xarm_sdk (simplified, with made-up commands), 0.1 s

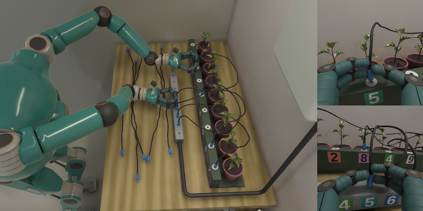R 645 132 69, 98 -19 -5, -19 -97 15, 3, tips 0 -10 128, 12 9 130, -12 11 131. L 764 311 115, 98 -19 -1, -19 -97 -14, 3, tips 0 11 129, 12 -9 130, -12 -11 132. Base. Camera 504 -645 1009, 4 62 -78, 100 -7 -1
right.set_servo_cartesian([644.8, 132.1, 68.8, 107.9, -81.2, 61.1])
right.set_gripper_position(19)
right.move_thumb(0.0, -10.0, 128.5)
right.move_index(11.5, 9.1, 129.9)
right.move_middle(-11.5, 10.9, 130.9)
left.set_servo_cartesian([763.8, 310.7, 115.4, -94.4, -82.0, -96.9])
left.set_gripper_position(23)
left.move_thumb(0.0, 10.6, 129.0)
left.move_index(11.5, -9.0, 130.3)
left.move_middle(-11.5, -10.9, 131.6)
base.move(0.0, 0.0, 0.0)

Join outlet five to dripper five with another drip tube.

right.set_servo_cartesian([644.5, 131.9, 62.9, 109.9, -81.0, 59.1])
right.set_gripper_position(0)
right.move_thumb(0.0, 4.4, 118.2)
right.move_index(11.5, -2.8, 122.5)
right.move_middle(-11.5, -4.1, 122.2)
left.set_servo_cartesian([763.1, 310.8, 106.2, -95.1, -82.0, -96.2])
left.set_gripper_position(0)
left.move_thumb(0.0, -1.2, 122.1)
left.move_index(11.5, -0.1, 125.0)
left.move_middle(-11.5, 1.8, 124.7)
base.move(0.1, -0.1, 0.0)
